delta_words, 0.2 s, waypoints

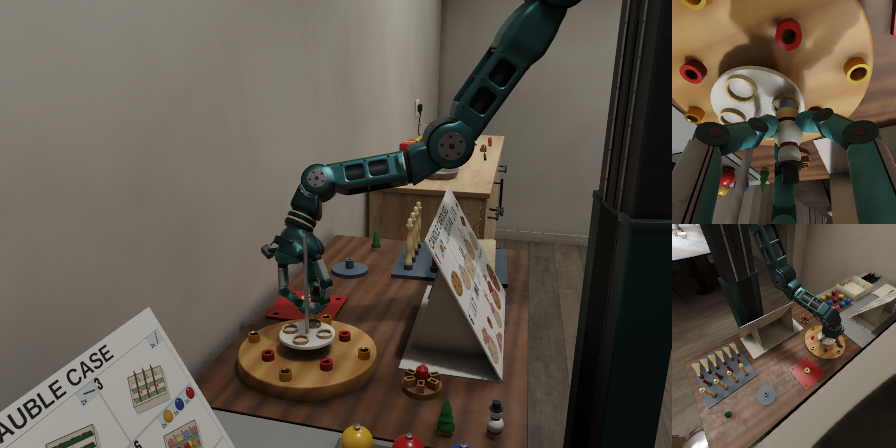R -50 503 1090, 22 95 -23, 92 -12 39, 19, tips 0 -15 152, 18 10 152, -15 9 152. Base. Camera 612, 0 29 96, 100 1 0

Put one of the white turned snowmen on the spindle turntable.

R left 2 down 4 near 1 tipnear 1 cw 8 tipright 5 close 15t500508496i485493493m515494493 B500500500
